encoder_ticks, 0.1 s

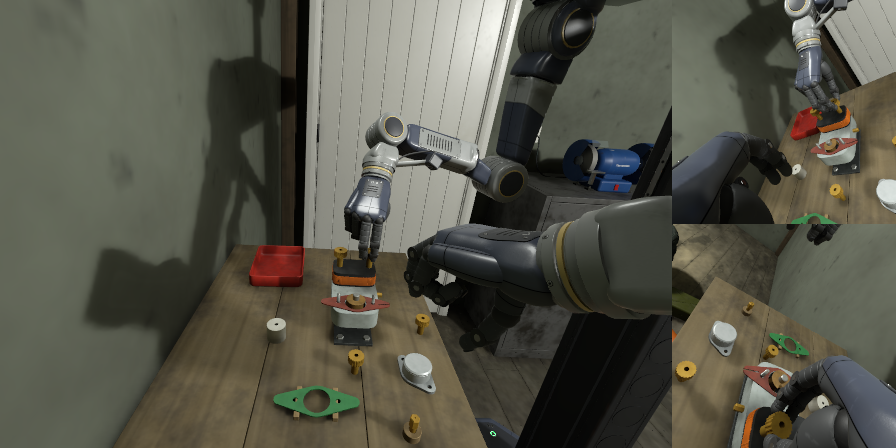R joints -9 11 0 93 32 -85 -60, 426 -46 136, 1 -1 -100, 32 95 -1, 17, tips 16 32 125, 23 64 125, 6 64 125, -10 41 57, -21 41 52. L joints -83 -57 79 101 106 -58 -69, 397 246 222, 16 -27 -95, -47 82 -31, 55, tips 15 -12 124, 24 -82 125, 6 -82 126, -10 -40 66, -21 -39 60. Torso joints 780. Base. Camera 534 518 430, -6 -92 -39, -100 4 6
1943,2177,2046,3101,2408,1079,1368,17,16,32,125,23,64,125,6,64,125,-10,41,57,-21,41,52,1109,1400,2942,3195,3251,1394,1258,55,15,-12,124,24,-82,125,6,-82,126,-10,-40,66,-21,-39,60,780,0,0,2048

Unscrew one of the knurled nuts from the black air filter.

1977,2293,2020,2957,2486,920,1099,2,13,48,119,22,56,123,6,55,122,-11,41,57,-21,41,51,1108,1400,2943,3194,3252,1393,1258,55,15,-12,124,24,-82,125,6,-82,126,-10,-41,66,-21,-39,60,780,0,0,2048
